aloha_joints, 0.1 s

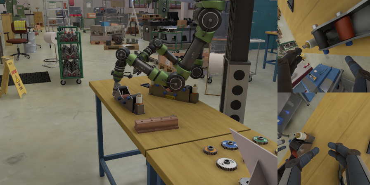R joints -13 0 131 31 -80 124, 519 -68 157, 46 7 -88, -31 -92 -23, 22, tips 0 -20 145, 12 19 146, -12 19 147. L joints -2 19 103 -3 -108 -80, 616 122 118, 28 -61 -74, 4 78 -62, 113, tips 0 66 145, 12 -65 146, -12 -65 146. Torso joints 659. Base. Camera 234 1744 595, 14 -94 -30, -99 -15 0
[-0.039, 0.336, 1.795, -0.046, -1.890, -1.402, 0.90, 0.000, 0.066, 0.145, 0.012, -0.065, 0.146, -0.012, -0.065, 0.146, -0.227, -0.007, 2.284, 0.539, -1.392, 2.166, 0.17, 0.000, -0.020, 0.145, 0.012, 0.019, 0.146, -0.012, 0.019, 0.147, 0.659, 0.000, 0.000, 0.000]

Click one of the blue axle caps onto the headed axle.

[-0.088, 0.332, 1.828, -0.137, -1.861, -1.581, 0.90, 0.000, 0.066, 0.146, 0.012, -0.064, 0.147, -0.012, -0.064, 0.147, -0.227, -0.007, 2.284, 0.539, -1.392, 2.166, 0.17, 0.000, -0.020, 0.145, 0.012, 0.019, 0.146, -0.012, 0.019, 0.147, 0.659, 0.000, 0.000, 0.000]
